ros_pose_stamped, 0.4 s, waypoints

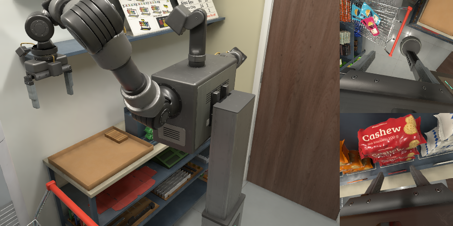R 418 -628 931, 53 -6 -85, -11 -99 0, 72. L 297 447 1475, 0 0 -100, 0 -100 0, 110. Base. Camera -436 921 1822, 49 -75 -45, -84 -55 0
right_pose: {position: {x: 0.4183, y: -0.6278, z: 0.9309}, orientation: {x: 0.960, y: -0.052, z: 0.276, w: 0.016}}
right_gripper: {position: 0.0720}
left_pose: {position: {x: 0.2967, y: 0.4470, z: 1.4746}, orientation: {x: -1.000, y: 0.000, z: 0.001, w: 0.000}}
left_gripper: {position: 0.1100}
base: {forward: 0.0000, left: 0.0000, turn_left: 0.000}

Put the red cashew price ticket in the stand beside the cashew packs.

right_pose: {position: {x: 0.3527, y: -0.6209, z: 0.9853}, orientation: {x: 0.960, y: -0.052, z: 0.276, w: 0.016}}
left_pose: {position: {x: 0.2959, y: 0.4472, z: 1.4748}, orientation: {x: -1.000, y: 0.000, z: 0.000, w: 0.000}}
